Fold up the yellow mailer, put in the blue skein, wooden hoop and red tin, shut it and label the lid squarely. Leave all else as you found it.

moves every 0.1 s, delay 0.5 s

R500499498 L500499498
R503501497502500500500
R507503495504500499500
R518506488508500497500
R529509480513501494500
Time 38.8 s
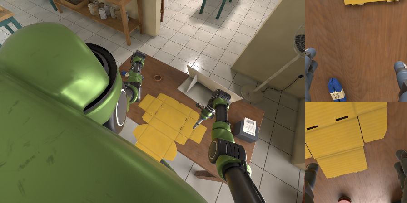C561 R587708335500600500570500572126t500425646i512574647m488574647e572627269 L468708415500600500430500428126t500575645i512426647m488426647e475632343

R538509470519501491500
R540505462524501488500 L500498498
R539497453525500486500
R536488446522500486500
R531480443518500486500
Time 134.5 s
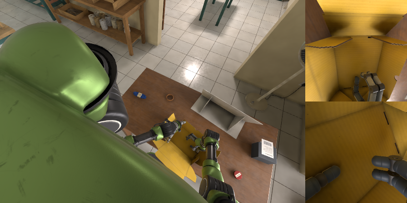C561 R573749306453583529466452581046t500467629i512531631m488531631e564647237 L546727321519598501573485567126t500595633i512408634m488407634e448648276

L513503513498500502500
L515503514498500503500
L515504514497500503500
L515506514496500504500
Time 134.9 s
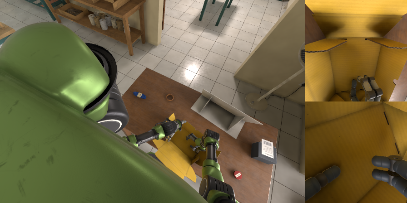C561 R573749305453583529466452581046t500468629i512531631m488531631e564647237 L548730323519598501573485567126t500595633i512408634m488407634e451649277

L515509514495500504500
L514511513494500506500
L514513512493500506500
L512513510493500507500
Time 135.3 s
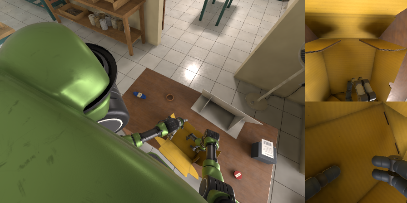C561 R573749306453583529466452581046t500468629i512531631m488531631e564647238 L552731327516599499573489567126t500595633i512407634m488407634e459651279

L510513508494500506500
L507511505
L504509503
L502508501
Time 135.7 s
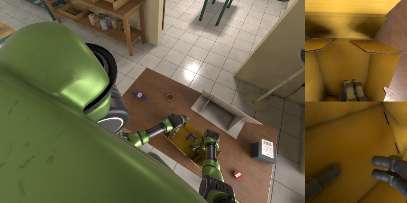C561 R573749306453583529466452581046t500468629i512531631m488531631e564647237 L556734331511599493574497568126t500595633i512407634m488407634e467652284

L500509500i500501501
L500509500
Rt500483504 L499510500i500503502
Li500505503
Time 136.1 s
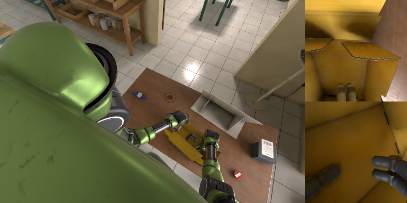C561 R573749305453583529466452581046t500468629i512531631m488531631e564647237 L558737333505599487574506568126t500595633i512406634m488407634e473652287

Li500507504
hold
Li500509505
Li500509505
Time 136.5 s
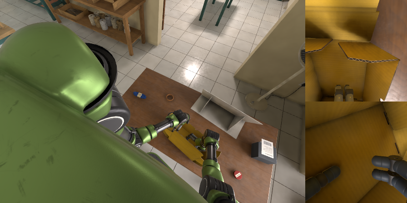C561 R573749306453583529466452581046t500468629i512531631m488531631e564647238 L559738334503599485573508567126t500595633i512403632m488407634e476652289

Li500510505
Li500510505
Li500510505
Li500510505
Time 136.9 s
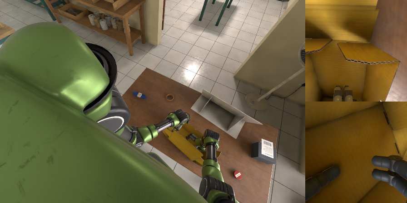C561 R573749306453583529466452581046t500468629i512531631m488531631e564647238 L559739334501599485573510567126t500595633i512403632m488407634e477652289

Li500510505
Li500511505
hold
hold
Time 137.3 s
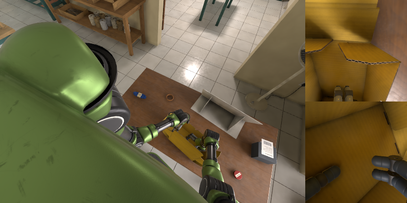C561 R573749306453583529466452581046t500468629i512531631m488531631e564647238 L559739334501599484573510567126t500595633i512405633m488407634e477652289

Li500511505
hold
Lt500477511
Lt500471514
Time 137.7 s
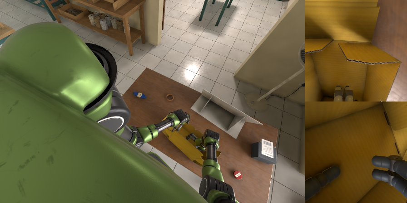C561 R573749306453583529466452581046t500468629i512531631m488531631e564647238 L559739334501599484573510567126t500595633i512406633m488407634e477652289

Rt500482504 Lt500470512
Lt500473507
L499507499t500470504
Lt500468502
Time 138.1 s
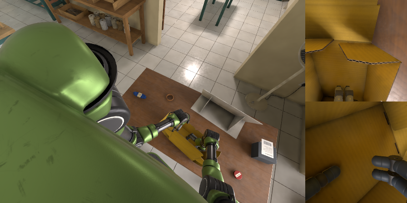C561 R573749306453583529466452581046t500468629i512531631m488531631e564647238 L559739334501599484573510567126t500594633i512406634m488407634e477652289

Lt500469499
Lt500476496
Lt500487496
Lt500492497
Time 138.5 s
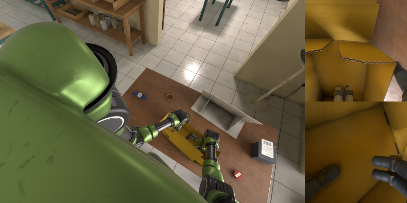C561 R573749306453583529466452581046t500467629i512531631m488531631e564647238 L559739334501599484573510567126t500559648i512406634m488407634e477652289

hold
hold
R500500497t500477507i500504504m500504504
R501492497t500468515i500513516m500513516
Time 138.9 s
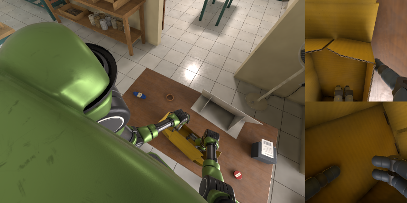C561 R573749306453583529466452581047t500467629i512531631m488531631e564647238 L559739334501599484573510567109t500533648i512406633m488407634e477652289

R504475497t500473516i500513515m500513515
R509461497t500478512
R515446497t500480505i500503503m500503503 L498506498503500496500
R522431500t500494501
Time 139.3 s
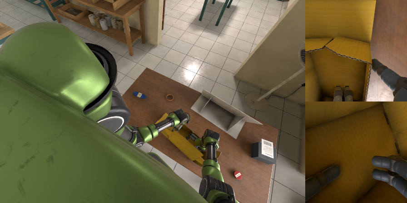C561 R573749306453583529466452581047t500467630i512531631m488531631e564647237 L559739334501599484573510567107t500531647i512407634m488407634e477652289

R528424496503500500500t500507499
R533424488504500499500t500511498
R540429476508500497500
R546437463510499496500
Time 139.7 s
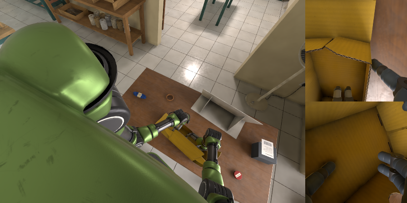C561 R574741305453583529466452581082t500446647i512545646m488545646e562649231 L559739334501599484573511567107t500531647i512406634m488407634e476652289

R552453449509496494500
R556471438507492493500
R558489430504489492500
R558502426501486492500
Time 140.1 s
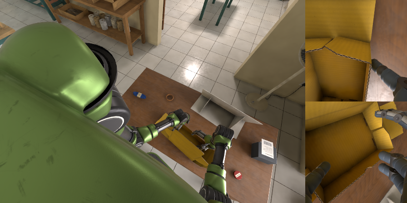C561 R582719304453582532466450579078t500450646i512546647m488546647e560651225 L559739334501599484574510567107t500531647i512406634m488407634e476652289

R558511424499486491500
R556519426498486492500
R553531433498489493500
R547543443
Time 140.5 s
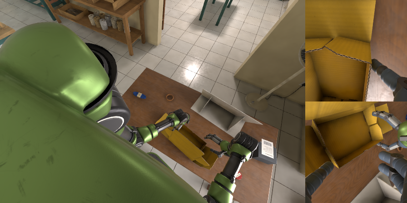C561 R598705290456581538459444573076t500453645i512546647m488546647e558652217 L559739334501599484574510567107t500531647i512407634m488407634e476652289

R537554457
R526561470
R514564482
R506561492
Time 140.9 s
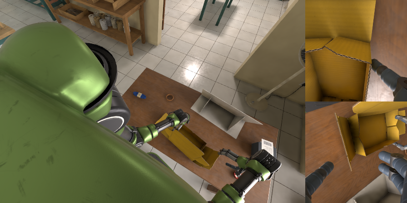C561 R616709268458585532445448566076t500453645i512546647m488546647e558652214 L559739334501599484574510567107t500531647i512406634m488407634e476652289

R501550497
R499537499
R498522500
R498511500
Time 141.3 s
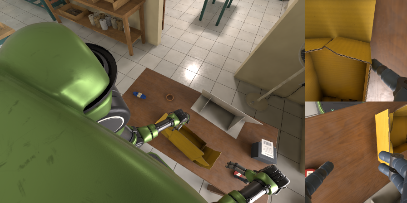C561 R627724255458586530441449563076t500453645i512546647m488546647e564651215 L559739334500599484574510567107t500531646i512406634m488407634e476652289

hold
hold
hold
hold
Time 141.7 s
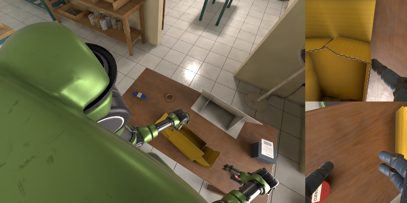C561 R628740254458586529441450563076t500453645i512546647m488546647e568651217 L559739334500599484574510567107t500531646i512406634m488407634e476652289

hold
R496498503 L498507498
R491495508 L498508498
R483490516
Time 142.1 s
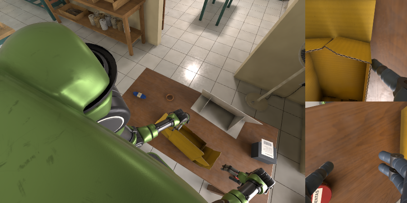C561 R628742254459586529441450564076t500453645i512546647m488546647e568651217 L559739334500599484574510567107t500531646i512406634m488407634e476652289

R476485523
R472482527500500499500
R469480529
R468478530
R468476530501500501500
R468474531501500502500
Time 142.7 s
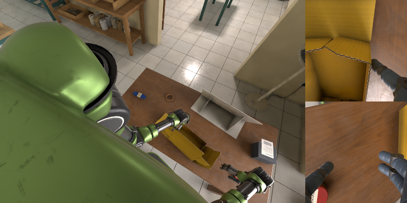C561 R625740257459586529441450564076t500453645i512546647m488546647e565651217 L559739334500599484574511567107t500531646i512406633m488407634e476652289

R467474531502500503500
R466476532503500503500
R465481533503500503500 L497507498
R464488533503500503500
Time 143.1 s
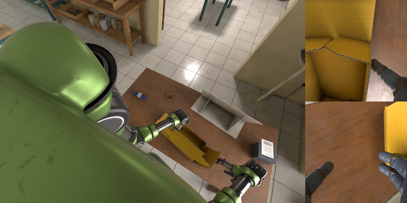C561 R618735264460587529440451564076t500453645i512546647m488546647e560652215 L559739334500599484574511567107t500531646i512406633m488407634e477652289

R464495533
R465502532502500503500
R468508530502500503500
R471515526503500503500m500502500
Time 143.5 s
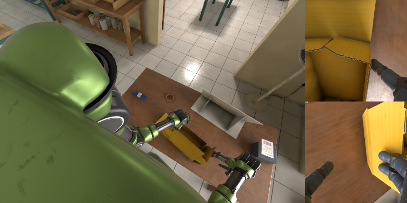C561 R607726275458586531441449563076t500453645i512546647m488546647e556652214 L559739334500599484574511567107t500531646i512406633m488407634e477652289

R475521522m500503500
R481526517
R486528513501500501500m500504500
R491527508
